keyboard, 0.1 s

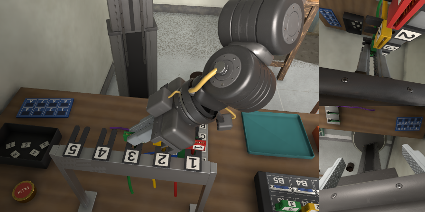R -145 154 564, 0 100 0, -98 0 -21, 110. L -42 362 256, -70 71 9, -13 0 -99, 9. Camera 660, 0 74 67, 100 0 0

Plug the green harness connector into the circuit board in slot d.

L> d1 w11 x9
